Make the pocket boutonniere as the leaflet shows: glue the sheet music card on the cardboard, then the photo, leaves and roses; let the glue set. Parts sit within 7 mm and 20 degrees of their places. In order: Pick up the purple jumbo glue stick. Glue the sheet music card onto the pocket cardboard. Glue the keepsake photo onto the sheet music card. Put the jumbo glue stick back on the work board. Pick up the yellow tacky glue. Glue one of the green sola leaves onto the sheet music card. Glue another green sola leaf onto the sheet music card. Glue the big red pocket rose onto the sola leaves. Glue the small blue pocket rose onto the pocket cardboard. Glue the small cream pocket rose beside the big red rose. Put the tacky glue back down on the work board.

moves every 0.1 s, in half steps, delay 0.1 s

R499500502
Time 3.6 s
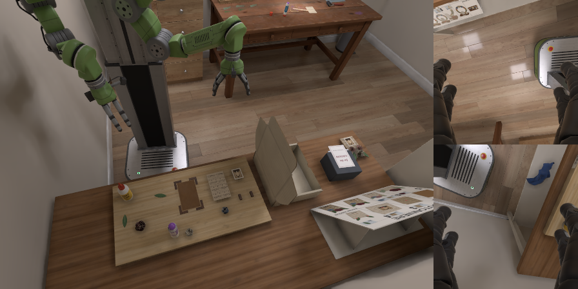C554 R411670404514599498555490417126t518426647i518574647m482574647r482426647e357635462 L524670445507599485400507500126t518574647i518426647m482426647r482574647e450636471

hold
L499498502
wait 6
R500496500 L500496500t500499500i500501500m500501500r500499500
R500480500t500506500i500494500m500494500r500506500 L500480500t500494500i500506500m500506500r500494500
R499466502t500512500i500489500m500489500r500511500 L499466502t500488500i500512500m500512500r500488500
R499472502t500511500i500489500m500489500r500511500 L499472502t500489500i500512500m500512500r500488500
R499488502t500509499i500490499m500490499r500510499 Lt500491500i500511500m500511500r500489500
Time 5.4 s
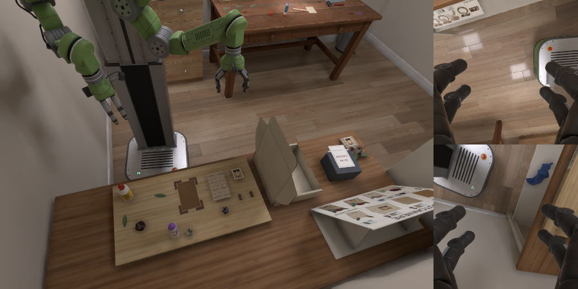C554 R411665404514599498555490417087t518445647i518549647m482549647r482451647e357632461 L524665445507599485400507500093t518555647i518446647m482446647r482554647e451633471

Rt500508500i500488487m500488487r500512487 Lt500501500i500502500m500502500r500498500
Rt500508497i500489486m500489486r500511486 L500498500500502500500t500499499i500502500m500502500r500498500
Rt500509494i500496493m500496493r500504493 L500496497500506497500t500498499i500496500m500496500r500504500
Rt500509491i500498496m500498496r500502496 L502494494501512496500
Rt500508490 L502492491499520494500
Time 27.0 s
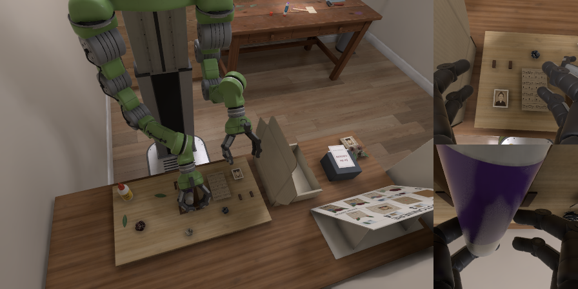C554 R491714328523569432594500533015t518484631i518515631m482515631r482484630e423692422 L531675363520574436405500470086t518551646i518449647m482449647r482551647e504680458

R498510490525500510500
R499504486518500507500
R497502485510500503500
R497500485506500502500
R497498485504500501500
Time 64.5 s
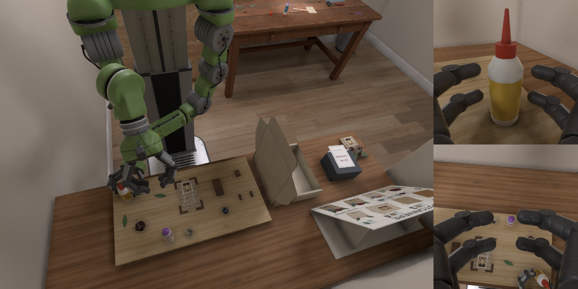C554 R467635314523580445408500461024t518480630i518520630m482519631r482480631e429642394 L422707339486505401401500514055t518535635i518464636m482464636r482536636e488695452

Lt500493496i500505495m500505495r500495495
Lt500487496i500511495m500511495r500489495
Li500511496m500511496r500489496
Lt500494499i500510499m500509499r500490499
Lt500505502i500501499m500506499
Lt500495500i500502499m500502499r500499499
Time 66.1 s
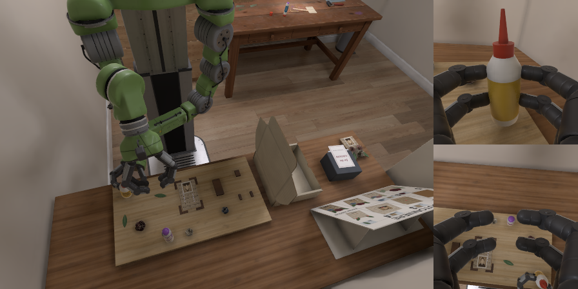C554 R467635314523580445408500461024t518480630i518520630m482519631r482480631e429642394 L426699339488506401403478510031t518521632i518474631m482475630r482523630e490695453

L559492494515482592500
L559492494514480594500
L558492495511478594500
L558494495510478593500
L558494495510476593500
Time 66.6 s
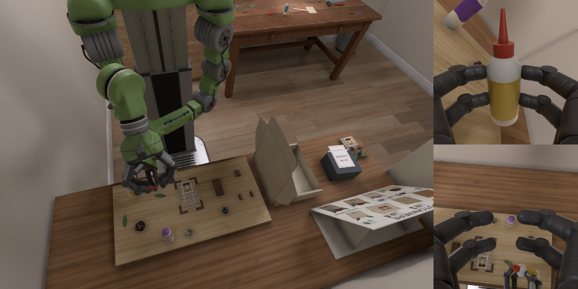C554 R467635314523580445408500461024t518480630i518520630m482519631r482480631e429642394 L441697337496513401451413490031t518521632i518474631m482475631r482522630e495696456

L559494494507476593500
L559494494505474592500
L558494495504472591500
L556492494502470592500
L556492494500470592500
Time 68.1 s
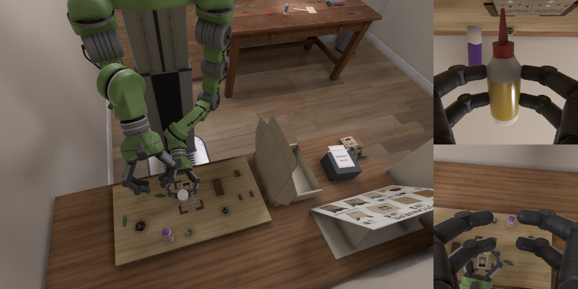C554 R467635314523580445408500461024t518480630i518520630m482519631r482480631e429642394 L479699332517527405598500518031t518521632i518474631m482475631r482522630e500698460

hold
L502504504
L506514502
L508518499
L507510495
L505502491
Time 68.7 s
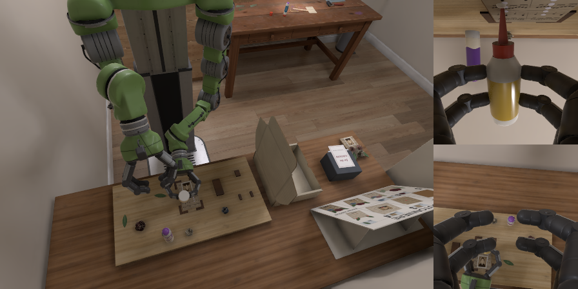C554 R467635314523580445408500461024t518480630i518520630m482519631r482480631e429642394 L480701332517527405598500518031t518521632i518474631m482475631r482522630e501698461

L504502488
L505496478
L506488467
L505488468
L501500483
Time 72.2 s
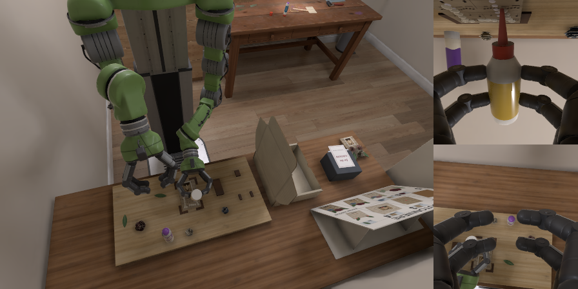C554 R467635314523581445408500461024t518480630i518520630m482519631r482480631e429642394 L490701335517527405598500518031t518521632i518474630m482475631r482523631e503698466

L499456502
R499498502 L500474500
hold
hold
hold
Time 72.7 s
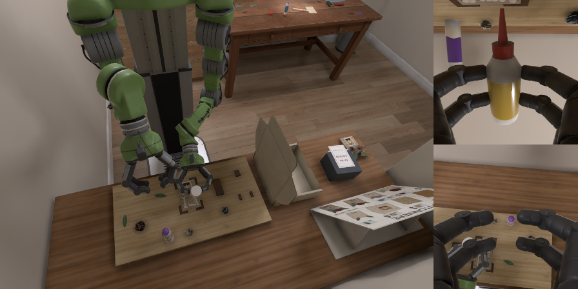C554 R467635314523581445408500461024t518480630i518520630m482519631r482480631e429642394 L490695335517527405598500518031t518521632i518474630m482475631r482523631e503698466

L504500524506508464500
R498504506503504497500 L509504546511516426500
R491538524510526482500 L510506557515520409500
R486576543516548467500 L510506557516520407500
R481598552522562461500 L510506557517520406500e522496546
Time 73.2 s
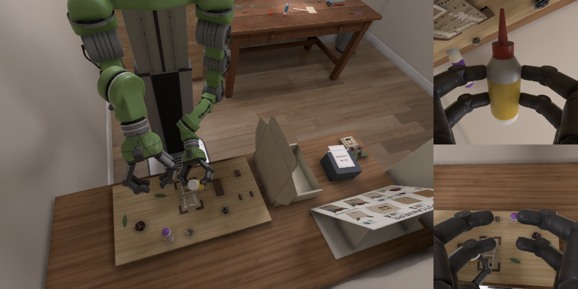C554 R466640316523581446404509473024t518480630i518520630m482520631r482480631e428644395 L492696344520526405587452505031t518521632i518474630m482475631r482523631e505697472

R480600550523564459500 L510508554517520406500
R481602549523566459500 L510506554519518407500
R481600549523566459500 L513506554518518409500
R481602552524566461500 L511506556519518407500
R481602552524566461500 L510508554520518408500
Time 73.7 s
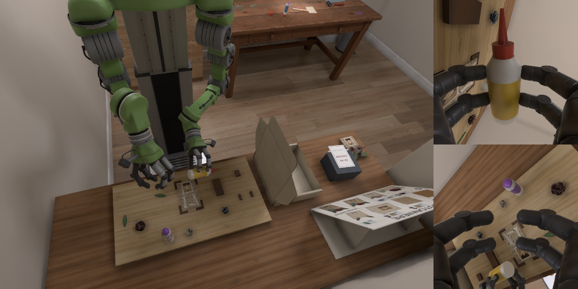C554 R461666329523582448416544532024t518480630i518520630m482520631r482480631e423667408 L495698358524523406522404482031t518521632i518474630m482475631r482523631e512694485

R481600552524566461500 L510508554520516408500
R481600552524566461500 L511508556520516408500
R481600549523566462500 L510506554520516408500
R481600549522568464500 L511506556523514408500
R481600552523568465500 L511508556523514408500
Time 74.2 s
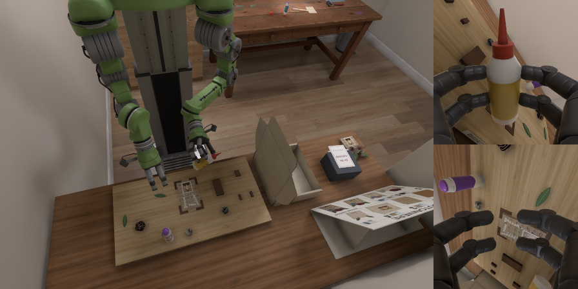C554 R456692342523585452468553578024t518480630i518520630m482520631r482480631e415686423 L498700372527520406442425467031t518521632i518474630m482475631r482523631e522688495

R482592547522562466500 L510508554525514409500
R488558531513540477500 L510508554526512408500
R494522513506518489500 L511506550524510414500
L506504531516508446500
R498500499502500501500 L501502511506502479500
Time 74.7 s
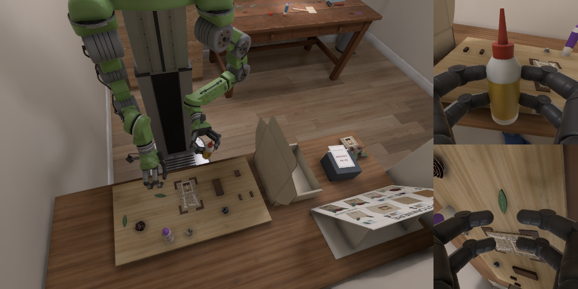C554 R453707350523586454509545589024t518480630i518520630m482520631r482480631e408693437 L501702386531517407406496467031t518521632i518474630m482475631r482523631e536681496

R498500499 Le501508498
hold
L500500500500500500500
hold
hold
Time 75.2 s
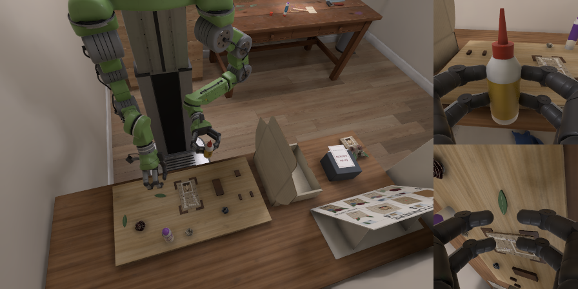C554 R453708350522586455508545589024t518480630i518520630m482520631r482480631e408693436 L501702386532517407405500468031t518521632i518474630m482475631r482523631e538681495

L499498502
hold
R498500499
hold
R498500499
hold
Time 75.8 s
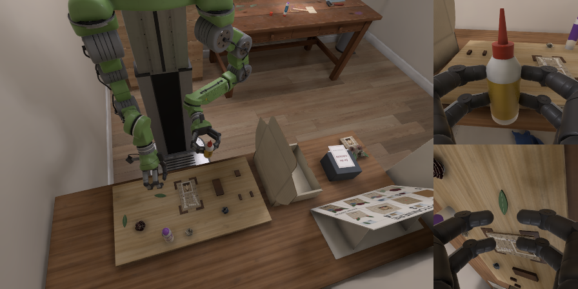C554 R453708350522586455508545589024t518480630i518520630m482520631r482480631e408693436 L501702386532517407405500468031t518521632i518474630m482475631r482523631e538681496

hold
hold
R499508494512500504500
R501516486524500512500
R504520480531500515500
R504520480531502515500
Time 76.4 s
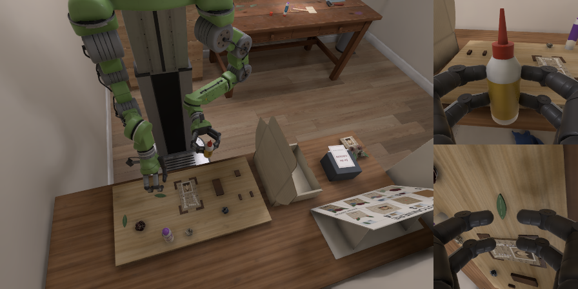C554 R453710348518592464506535593024t518480630i518520630m482520631r482480631e410692431 L501702386532517407405500468031t518521632i518474630m482475631r482523631e538681496

R502520481531502515500
R501520483531500515500
R501520483531500515500
R501522483530502514500
R502526488522502510500
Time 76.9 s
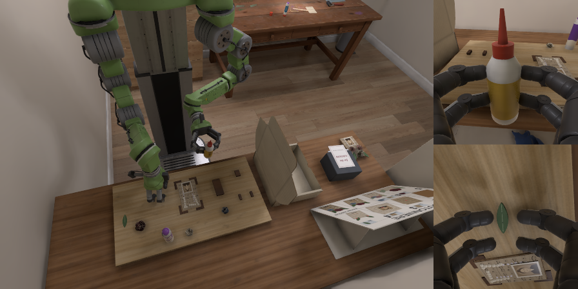C554 R454716344504600491504508600024t518480630i518520630m482520631r482480631e419684414 L501702386532517407405500468031t518521632i518474630m482475631r482523631e538681495

R501528493513500506500
R498520499
hold
hold
hold
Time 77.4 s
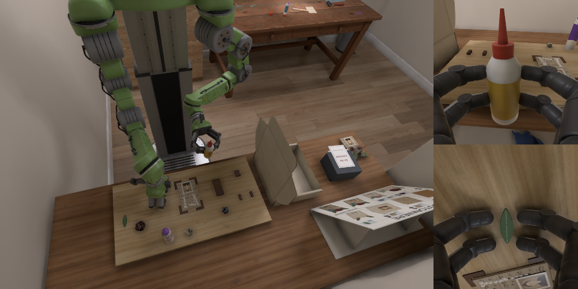C554 R454721342500600500504500600024t518480630i518520630m482520631r482480630e421681408 L501702386532517407405500468031t518521632i518474630m482475631r482523631e538681495

R499502502
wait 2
Rt500503500i500498500m500497500r500503500
R499500502t500505500i500495500m500495500r500505500
Rt500505500
Rt500504500i500495500m500495500r500505500
Ri500495500m500495500r500505500
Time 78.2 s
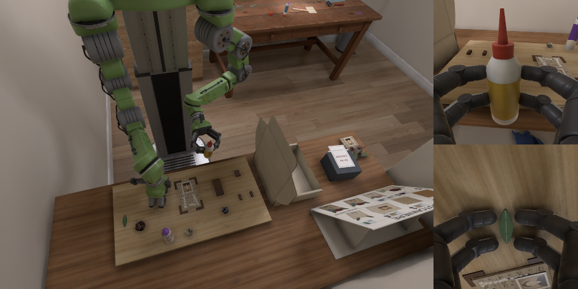C554 R454721342500600500504500600016t518484630i518516630m482516630r482484630e421681408 L501702386532517407405500468031t518521632i518474630m482475631r482523631e538681496

Rt500502500m500495500r500505500
Rt500503500i500495500m500495500r500505500
Rt500503500i500495500m500495500r500505500
Rt500504500m500495500r500505500
R500498500500498500500t500500499i500498499m500498499r500502499
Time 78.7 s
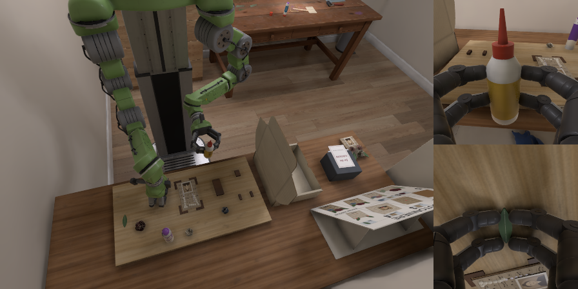C554 R454721342500600500504500600007t518488631i518511631m482510631r482490631e421681408 L501702386532517407405500468031t518521632i518474630m482475631r482523631e538681496

R507484498500488500500t500502497i500495496m500495496r500505496
R516470493500472500500t500504496i500492494m500492494r500508494e510470490 Le498500499
R531474484500444500500i500492495e519464480
R543490478500422500500i500493496e524466473 Lt500489494i500513496r500492497e502504501
R551498475498410499500
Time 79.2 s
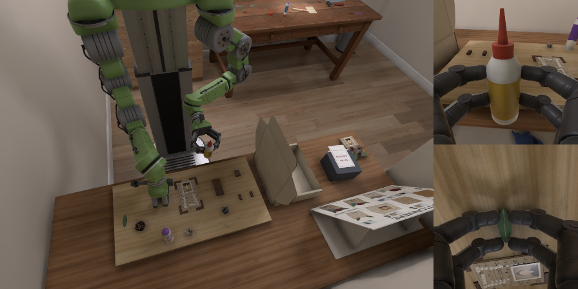C554 R457717341500600500483500599007t518487630i518510630m482510631r482490631e423676406 L501702386532517407405500468031t518521632i518474630m482475631r482523631e538681495

R555498473498406499500
R554498472498406499500
R553498473498406499500
R553498473498406499500
R550498476498412499500
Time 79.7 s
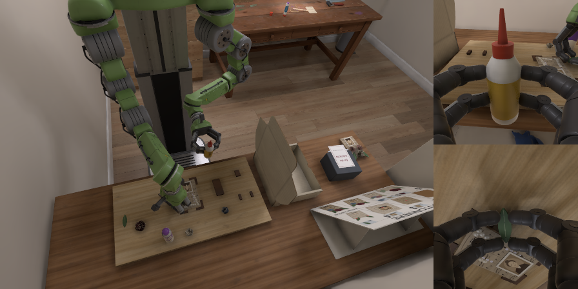C554 R471717333500600501417499555007t518487630i518510630m482510631r482490631e432669397 L501702386532517407405500468031t519521631i518474630m482475631r482523631e538682495

R533498485498442499500
R512498494
hold
hold
R497498500500500497500
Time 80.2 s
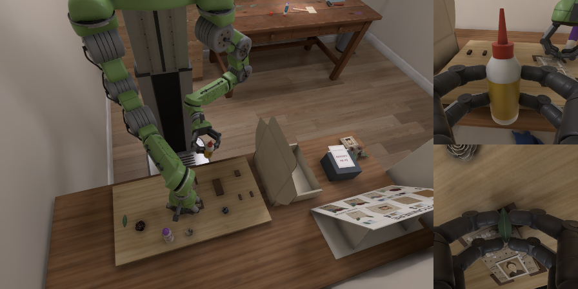C554 R478717330499600501401499516007t518487630i518510630m482510631r482490631e436665393 L501702386532517407405500468031t519521631i518474630m482475631r482523631e538681495

hold
R496502502498502499500
R496508505498506499500
R496512505500506500500
R497512503500504500500
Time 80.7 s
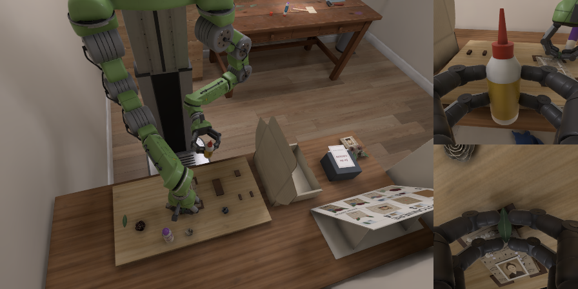C554 R478718330501600500402501518007t518487630i518510630m482510631r482490631e436666394 L501702386532517407405500468031t519521631i518474630m482475631r482523631e538681496

R499508502
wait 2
R497500500
hold
Rt500502499i500496498m500496498r500505497
Rt500501500i500499500m500499500r500501500
Rt500499500i500501500m500501500r500499500
Rt500498500i500502500m500502500r500498500
Rt500497500i500503500m500503500r500497500
Rt500496500i500504500m500504500r500496500
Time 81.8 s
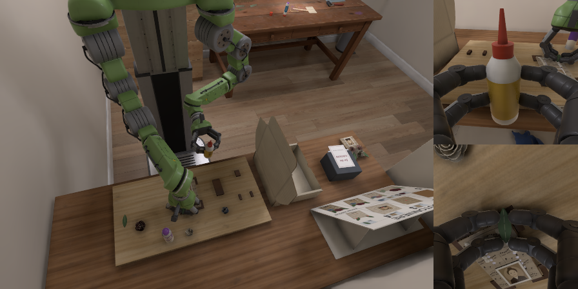C554 R478720330501600500402501519009t518486630i518511630m482510630r482489630e436667394 L501702386532517407405500468031t519521631i518474630m482475631r482523631e538681496

Rt500494500i500508500m500511500r500490500
Rt500496500m500511500r500489500
hold
Rm500503500r500498500
Rm500499500
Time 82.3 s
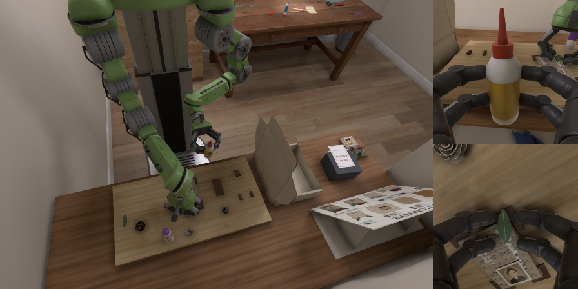C554 R478720330501600500402501519023t518480630i518519630m482521630r482479630e436667394 L501702386532517407405500468031t519521631i518474630m482475631r482523631e538681496

hold
R492488504497498500500
R482468503494496501500r500501500
R458460504489492501500
R425470506480486502500
R403484509473482504500
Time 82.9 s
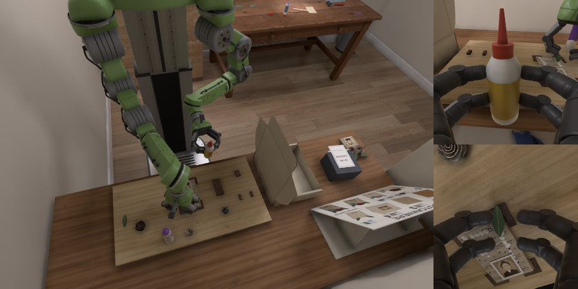C554 R474715330500600496401501516024t518480630i518520630m482520630r482480630e433667397 L501702386532517407405500468031t519521631i518474630m482475631r482523631e538681496

R396486508469480506500
R397488506470480509500
R398488508471482510500
R398488508471482510500
R398488508471482510500 Li501513494m501511496
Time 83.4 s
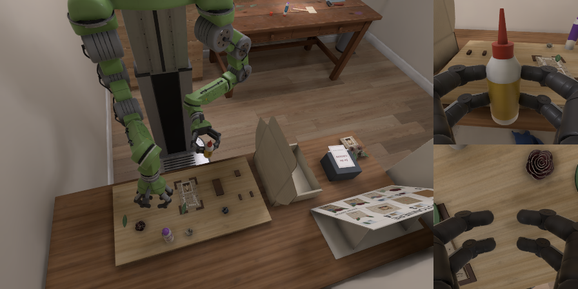C554 R449711331499596470400499500024t518480630i518520630m482520630r482480630e418676415 L501702386532517407405500468031t519521631i518474630m482475631r482523631e538681496

R398490508470482512500
R398490508470482514500
R420492507477486512500
R458496504488494506500
hold
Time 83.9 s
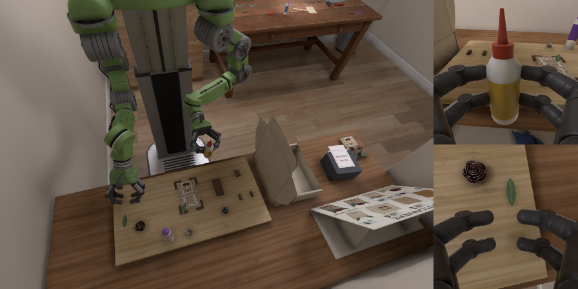C554 R424708332497585448402488485024t518480630i518520630m482520630r482480630e408681435 L501702386532517407405500468031t519521631i518474630m482475631r482523631e538681496

hold
hold
hold
R499508489516500500500
R499516479530500498500
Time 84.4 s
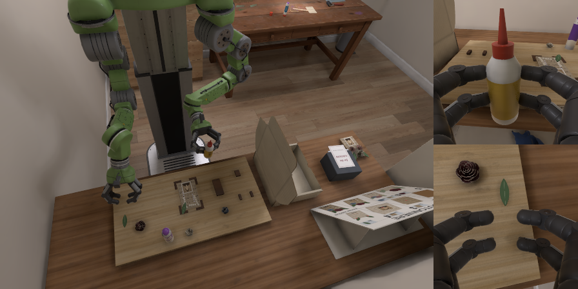C554 R423708332497584446402487485024t518480630i518520630m482520630r482480630e408682436 L501702386532517407405500468031t519521631i518474630m482475631r482523631e538682496

R500518472535500498500
R500520472538500497500
R499520473538500497500
R500518474537500496500
R499520476537500496500
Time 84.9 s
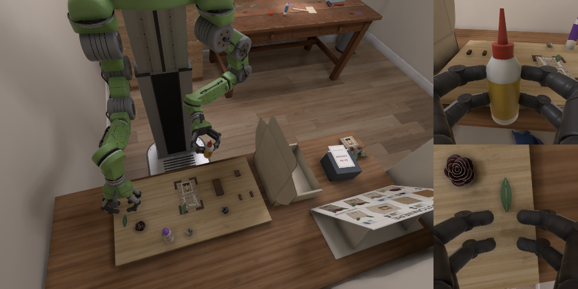C554 R423713326498596474402493482024t518480630i518520630m482520630r482480630e411675415 L501702386532517407405500468031t519521631i518474630m482475631r482523631e538682496

R499522476535500498500
R498526483527500499500
R499528492514500499500
R498518499506500499500
R500506503
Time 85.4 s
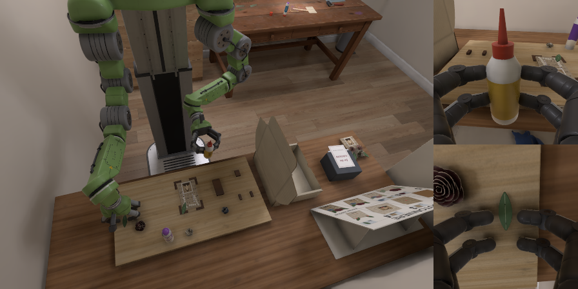C554 R423720322500600500402500481024t518480630i518520630m482520630r482480630e413668398 L501702386532518407405500468031t519521631i518474630m482475631r482523631e538682496

hold
hold
Rt500502501i500498501m500498501r500502501
Rt500504501i500496501m500496501r500504501
Ri500495500m500495500r500505500
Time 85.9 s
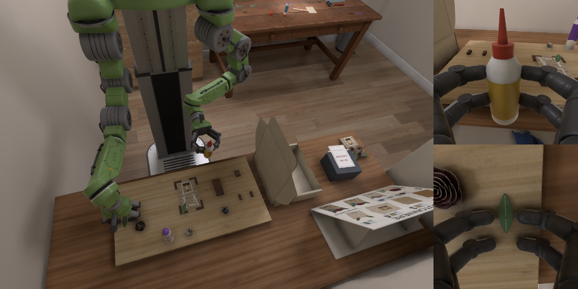C554 R423721322500600500402500481022t518481630i518519630m482520630r482481630e413668397 L501702386532517407405500468031t519521631i518474630m482475631r482523631e538681496

Rt500504500i500495500m500495500r500505500
Rt500503500i500495500m500495500r500505500
R497500500i500495500m500495500r500505500
Rt500503500i500495500m500495500r500505500
Rt500498500i500501500m500495500r500505500
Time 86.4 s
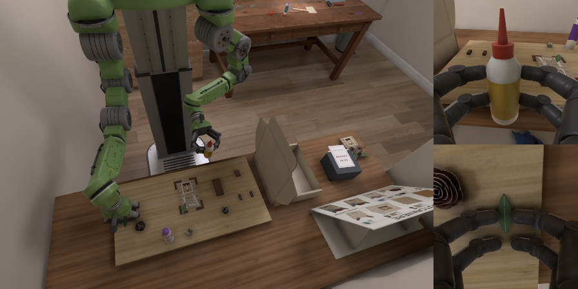C554 R423721322500600500402500481011t518486631i518513631m482512631r482488631e413668397 L501702386532517407405500468031t519521631i518474630m482475631r482523631e538682496

R499502502i500501500m500495500r500505500
Rm500495500r500505500
Rt500501500i500499500m500498500r500502500
Rt500504499i500496498m500497498r500503498
Rt500506498i500493497m500494496r500506496
Rm500495497r500504497
Rm500496498r500504498
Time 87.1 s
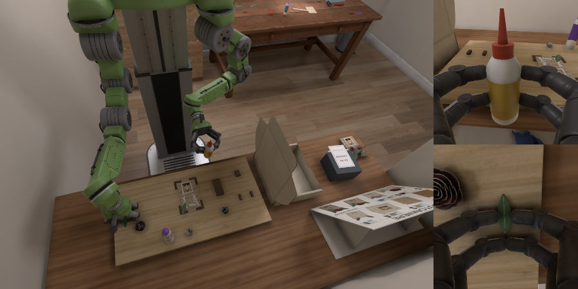C554 R423721321500600500402500481010t518486630i518513630m482506630r482494629e413668397 L501702386532517407405500468031t519521631i518474630m482475631r482523631e538682496

hold
Rt500504498
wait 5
R500498503
R507482503500498500500
R522464508500494500500
R553460514500486500500
R583468521500480500500t500505498i500492496m500494497r500506497
R601478525500478500500t500506497i500490495m500493496r500507496
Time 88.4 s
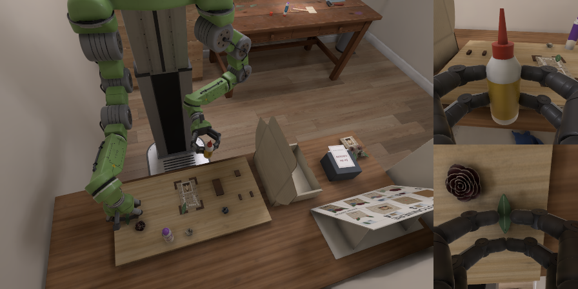C554 R429715323500600500403500477010t518486630i518512631m482506630r482494630e415666398 L501702386532517407405500468031t519521631i518474630m482475631r482523631e538681496

R602484526500478500500
R601490525501476498500
R601494525501476498500
R601498525501476498500
R602504526498478499500
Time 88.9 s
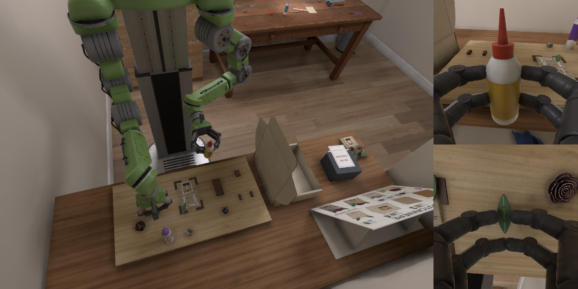C554 R455712329499600500410500457010t518486631i518512631m482506629r482494629e424663398 L501702386532517407405500468031t519521631i518474630m482475631r482523631e538682496

R601508525498478499500
R601514525500476497500
R599518524500476497500
R592520523500478497500
R557512515
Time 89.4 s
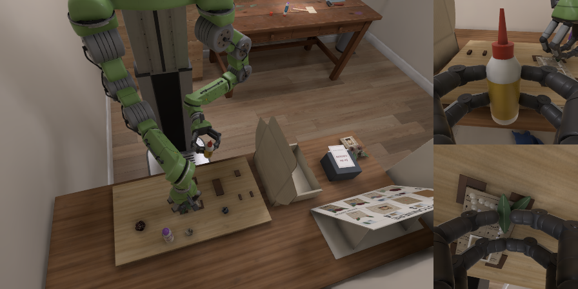C554 R481715335499600500421500439010t518486631i518512631m482506629r482494629e437663397 L501702386532517407405500468031t519521631i518474630m482475631r482523631e538682495

R519504508
hold
hold
hold
R497500500500498500500
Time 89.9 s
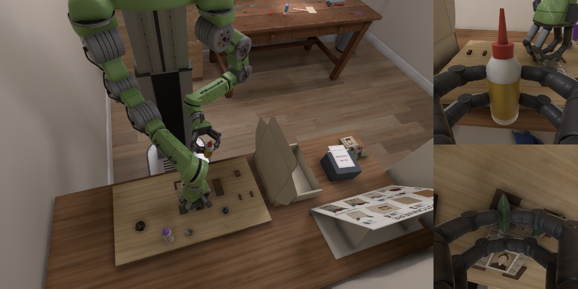C554 R489717337500600500424500435010t518486631i518512631m482506629r482494629e440663397 L501702386532517407405500468031t519521631i518474630m482475631r482523631e538681495

R498502499
R498508499
R497512497
R496514499
R497510500
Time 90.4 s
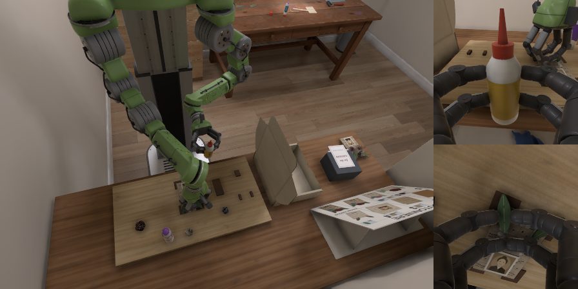C554 R489718337500600500425500434010t518486631i518512631m482506629r482494629e440663396 L501702386532517407405500468031t519521631i518474630m482475631r482523631e538681496

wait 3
Rt500505497i500493496m500494497r500506497
Rt500502499i500497499m500498499r500502499
Rt500499500i500501500m500501500r500499500
Rt500498500
Rt500497500i500502500m500502500r500498500
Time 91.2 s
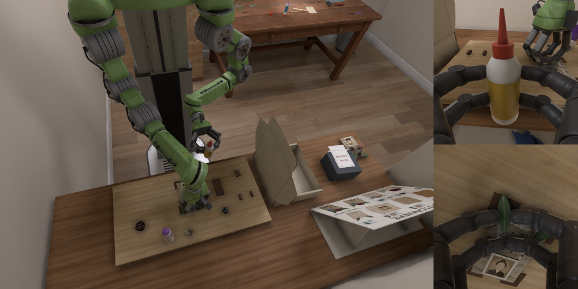C554 R489719336500600500425500434011t518486631i518512631m482507630r482493630e440664396 L501702386532517407405500468031t519521631i518474630m482475631r482523631e538681496

Rt500497500i500503500m500502499r500498499
Rt500494501i500507501m500507500r500493500
Rt500489502i500512501m500513501r500487501
Rt500489502i500513500m500512501r500488501 Li501513495m501511496r501492497
Rt500497500i500511500
